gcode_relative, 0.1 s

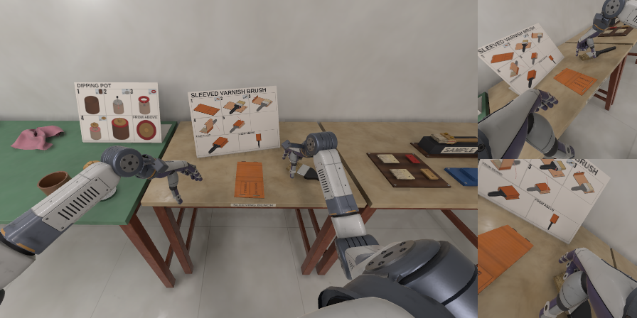R 532 -514 51, 7 10 -99, 91 -41 2, 66, tips 15 -9 124, 16 102 125, 6 43 75, -10 40 66, -21 39 60. L 561 -107 112, -25 -21 -94, -57 82 -3, 88, tips 15 4 124, 21 -99 126, 4 -98 125, -12 -99 122, -28 -99 105. Camera 124 -42 585, 66 -38 -64, -50 -87 0

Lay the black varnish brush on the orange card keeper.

T1 G91 G1 X-2.5 Y-6.9 Z0.4 A0.9 B-0.6 C-4.1 S66.1
T2 G91 G1 X0.0 Y0.0 Z0.0 A0.0 B0.0 C0.0 S87.5
